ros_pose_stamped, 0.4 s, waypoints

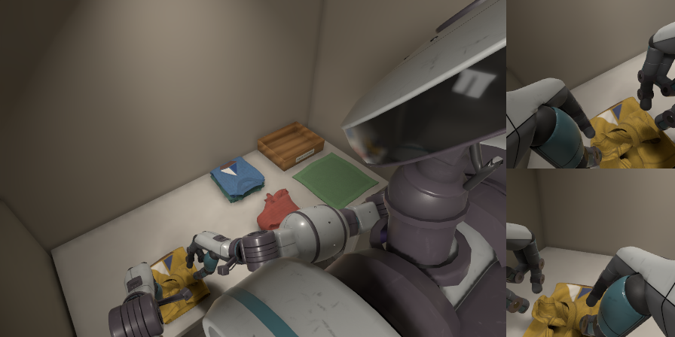R 469 126 894, 17 49 -86, 98 -7 16, 6, tips 21 40 153, 24 77 155, 9 55 93. L 476 242 894, 15 -15 -98, -99 5 -16, 6, tips 21 -39 153, 24 -77 155, 9 -54 93. Base. Camera 1 269 1701, 58 -45 -68, -62 -78 -2
right_pose: {position: {x: 0.4693, y: 0.1255, z: 0.8935}, orientation: {x: -0.690, y: -0.673, z: -0.241, w: 0.118}}
right_gripper: {position: 0.0056}
right_thumb: {thumb_x: 0.0211, thumb_y: 0.0396, thumb_z: 0.1530}
right_index: {index_x: 0.0237, index_y: 0.0767, index_z: 0.1546}
right_middle: {middle_x: 0.0088, middle_y: 0.0545, middle_z: 0.0930}
left_pose: {position: {x: 0.4758, y: 0.2424, z: 0.8942}, orientation: {x: -0.682, y: 0.723, z: -0.108, w: 0.004}}
left_gripper: {position: 0.0056}
left_thumb: {thumb_x: 0.0211, thumb_y: -0.0393, thumb_z: 0.1531}
left_index: {index_x: 0.0237, index_y: -0.0766, index_z: 0.1548}
left_middle: {middle_x: 0.0086, middle_y: -0.0539, middle_z: 0.0931}
base: {forward: 0.0000, left: 0.0000, turn_left: 0.000}

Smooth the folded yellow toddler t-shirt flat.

right_pose: {position: {x: 0.5059, y: 0.1267, z: 0.8926}, orientation: {x: -0.694, y: -0.669, z: -0.229, w: 0.135}}
right_gripper: {position: 0.0232}
right_thumb: {thumb_x: 0.0220, thumb_y: 0.0261, thumb_z: 0.1530}
right_index: {index_x: 0.0223, index_y: 0.0897, index_z: 0.1546}
right_middle: {middle_x: 0.0088, middle_y: 0.0546, middle_z: 0.0931}
left_pose: {position: {x: 0.5227, y: 0.2367, z: 0.8928}, orientation: {x: -0.686, y: 0.723, z: -0.077, w: -0.022}}
left_gripper: {position: 0.0009}
left_thumb: {thumb_x: 0.0222, thumb_y: -0.0400, thumb_z: 0.1531}
left_index: {index_x: 0.0237, index_y: -0.0750, index_z: 0.1549}
left_middle: {middle_x: 0.0086, middle_y: -0.0549, middle_z: 0.0931}
base: {forward: 0.0002, left: 0.0000, turn_left: 0.000}
